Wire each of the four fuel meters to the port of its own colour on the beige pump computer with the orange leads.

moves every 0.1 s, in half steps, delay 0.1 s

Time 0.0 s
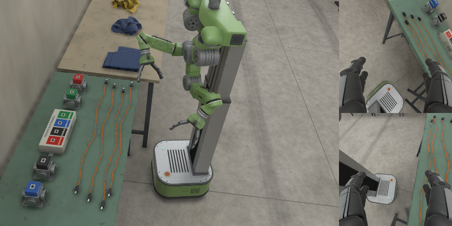C543 R509823665526572436404510473126t518426647i518574647m482574647r482426647e568790710 L559824546448580470421468552126t518574647i518426647m482426647r482574647e571799634

hold
B502502499
B506507498
B512515496
R498500495 L498502495 B519523494
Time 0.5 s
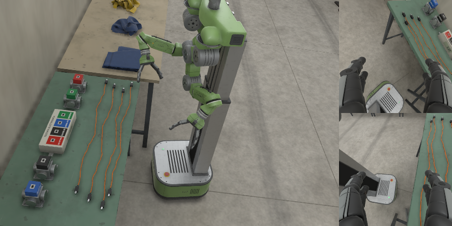C543 R508823664525572435404510473126t518426647i518574647m482574647r482426647e567790707 L557823544447580470422468553126t518574647i518426647m482426647r482574647e569799631

B525531491
B530537489
R494502493 B535542488
B539546487
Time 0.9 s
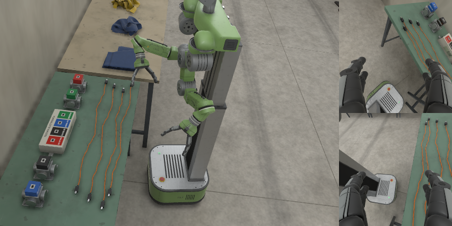C543 R499823651524572435404510476126t518426647i518574647m482574647r482426647e561790696 L545823530447580472423468555126t518574647i518426647m482426647r482574647e562799620

B542550486
B544553485
B545554485
B545554484
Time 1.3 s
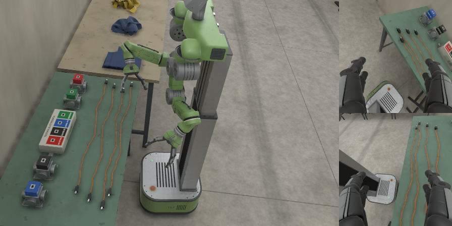C543 R481823629521572434403510480126t518426647i518574647m482574647r482426647e544790669 L521823506446580474425468558126t518574647i518426647m482426647r482574647e540799593

B545554484
B544552485
B541549486
B537545487
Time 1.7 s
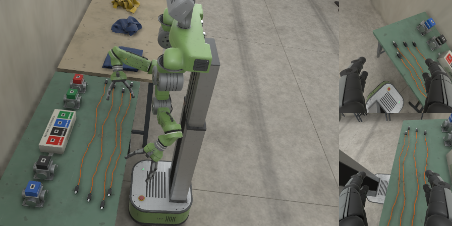C543 R464823609518572433402510485126t518426647i518574647m482574647r482426647e528790647 L498824485445580477428468562126t518574647i518426647m482426647r482574647e522799571

B533540488
B529535490
B523528492
B518521494
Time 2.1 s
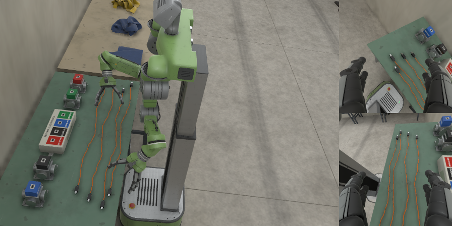C543 R452823597516572433401510488126t518426647i518574647m482574647r482426647e518790632 L482824471444580479430468564126t518574647i518426647m482426647r482574647e509799557

B511514496
B505506498
hold
hold
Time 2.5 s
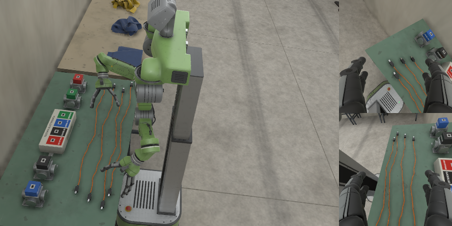C543 R448823594516572433401510488126t518426647i518574647m482574647r482426647e515790629 L478824468444580479431468564126t518574647i518426647m482426647r482574647e505799553

hold
hold
hold
hold
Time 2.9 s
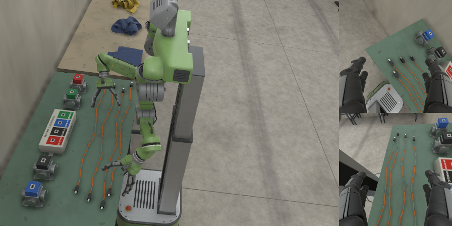C543 R449823595515572432401510488126t518426647i518574647m482574647r482426647e515790629 L479823469444580479431468564126t518574647i518426647m482426647r482574647e506799553

hold
hold
hold
R502508490498510499500t500502500i500498500m500498500r500502500 L494504498498500504500t500498500i500502500m500502500r500498500
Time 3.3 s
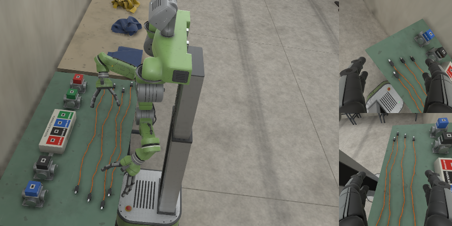C543 R449823594515572432401510488126t518426647i518574647m482574647r482426647e515790629 L479824468444580479431468564126t518574647i518426647m482426647r482574647e505799553

R501520477494520499500t500508500i500492500m500492500r500508500e513512499 L485510494497502507500t500492500i500508500m500508500r500492500e501518498
R499532467491532501500t500512500i500488500m500488500r500512500 L477516488495502511500t500488500i500512500m500512500r500488500
R493540465491542507500t500511500i500489500m500489500r500511500 L472520484494502515500t500489500i500511500m500511500r500489500
R483542473494548515500t500508500i500489500m500489500r500511500 L466524479491502516500t500492500i500511500m500511500r500489500
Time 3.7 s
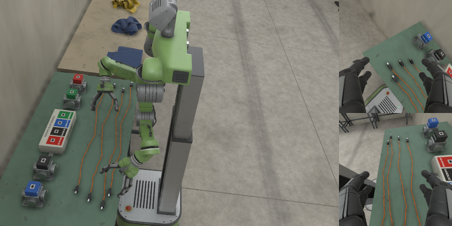C543 R448829588500569427401509509108t518438647i518562647m482562647r482438647e524795628 L474827466438575477434465566108t518562647i518438647m482438647r482562647e506803553

R473542486495550522500t500505500i500489500m500489500r500511500 L460528476489502519500t500494500i500511500m500511500r500489500
R468536504499550528500t500505500i500489500m500489500r500511500 L455532472486500522500t500495500i500511500m500511500r500489500
R466528518502550531500t500506500i500489500m500489500r500511500 L451534468483498523500t500495500i500511500m500511500r500489500
R467520531505548535500t500507500i500489500m500489500r500511500 L448530464482496523500t500493500i500511500m500511500r500489500
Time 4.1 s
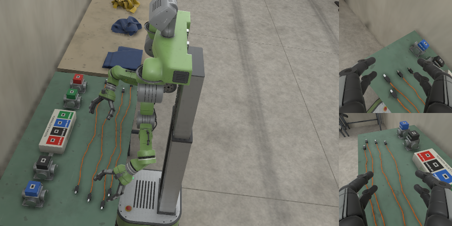C543 R440837588463564433410493543087t518446647i518549647m482549647r482451647e540799629 L464833460427562471440462570088t518555647i518451647m482451647r482549647e508807553

R468514539504546537500t500508500i500489500m500489500r500511500 L446528464480494522500t500492500i500511500m500511500r500489500
R471506546506544537500t500509500i500489500m500489500r500511500 L443526465477494523500t500491500i500511500m500511500r500489500
R474500554505544539500t500509500i500488500m500488500r500512500 L443524467478492521500t500491500i500512500m500512500r500488500
R480496561502544540500t500509500i500488500m500488500r500512500 L439520469476488520500t500491500i500512500m500512500r500488500
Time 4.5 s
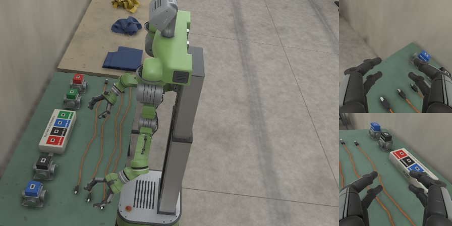C543 R433838598429552452432470567063t518456647i518535647m482535647r482465647e554797631 L452838452420546460443463573064t518544647i518464647m482464647r482536647e511811553

R485496565499544539500t500509500i500494500m500494500r500506500 L438518473476486520500t500491500i500505500m500505500r500495500
R489498571495546537500t500512499i500494499m500494499r500506499 L438518478477484518500t500488500i500506500m500506500r500494500
R491502577493548536500t500512499 L438514482478482517500t500488500
R496508585490548533500t500509498i500483496m500483496r500517496 L439514491477480514500t500491498i500516496m500516496r500484496
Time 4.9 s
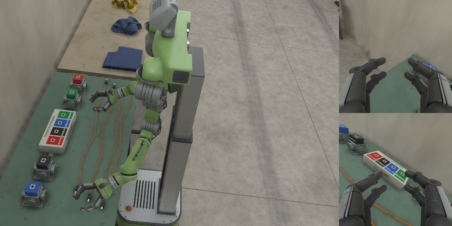C543 R430837612407529477466459585041t518470646i518527646m482527646r482473646e561797635 L439841446421528446439468573042t518530647i518473647m482473647r482527647e516814551

R496510590488548532500t500501500i500499500m500499500r500501500e503520512 L439514500478478510500t500498500i500501500m500501500r500499500e519506491
R498514597487550529500t500503500i500497500m500497500r500503500e496508505 L444514509482474507500t500499500e530510471
R499520600485550524500t500500501i500507502m500507502r500493502e477516499 L450514515484472506500
R500524607485554520500e473526497 L458512526483472504500e517498461
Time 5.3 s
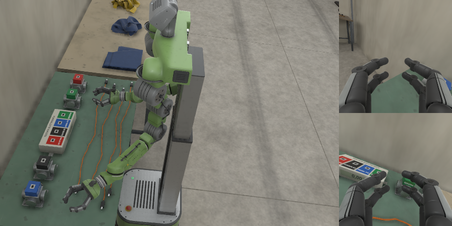C543 R429838629401511504500463593032t518474646i518522646m482522646r482478646e561799636 L429843446429516432430473566036t518527647i518475647m482475647r482525647e521815547

R499524608487556520500 L467510536485472500500r500501500e508496460
R499524608488556517500 L476510542488470497500e502498460
R500522607487556514500 L483506545491470496500e491498461
R501520605488556512500 L492506549492470492500e485498465
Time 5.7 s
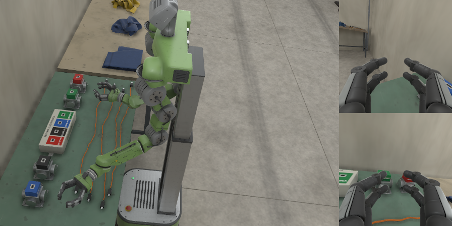C543 R429843655411499545544476587036t518474647i518526647m482526647r482474647e552806633 L423846454447509416416480551037t518526647i518474647m482474647r482526647e522815537

R501518603488558512500 L499502554495470491500
R503514599487558510500 L503498558498468488500
R503510595488558508500 L507494560500468489500
R504508593486558507500 L510492563503470488500
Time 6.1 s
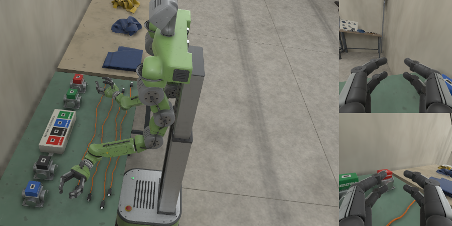C543 R430846674431498573572485567036t518474647i518526647m482526647r482474647e543810631 L423846465464509407407488535037t518526647i518474647m482474647r482526647e519815532

R503504589484556506500e424528489 L512490564507470488500
R504502587481556503500 L511488566511472490500
R503498584478556501500e451514497 L510490563513474490500e455490504
R500492581475554502500e410506503 L508492558515478491500e470490504
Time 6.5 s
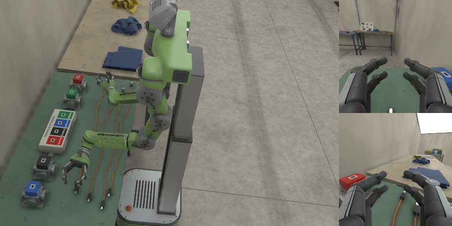C543 R432846695469507595595494531036t518474647i518526647m482526647r482474647e524816628 L426844480486518403401495513037t518526647i518474647m482474647r482526647e508814530

R499490578474552504500e437500504 L507494551514482493500e464488508
R498488571472546503500e408494517 L503496543513486495500e476492505
R495488561474540504500e445496511 L503496534512490497500e477492508
R496488544479528504500 L500496524510494498500
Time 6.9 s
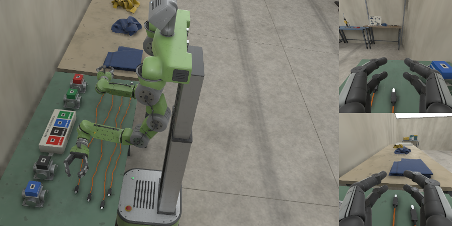C543 R433845708498522598600499503036t518474647i518526647m482526647r482474647e510817629 L427844489495527404400499504037t518526647i518474647m482474647r482526647e504813532

R498490530484518502500 L502500516507496499500
R500492515491510501500
L504498502
L503498499
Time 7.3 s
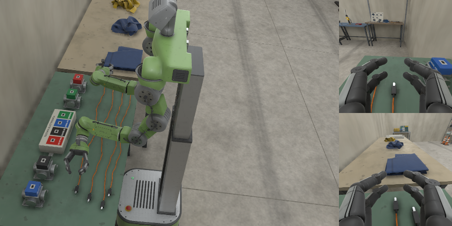C543 R433844714508531595600500491036t518474647i518526647m482526647r482474647e501816632 L426844492498531405400500502037t518526647i518474647m482474647r482526647e501812532

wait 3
L503498499
L503498497
hold
hold
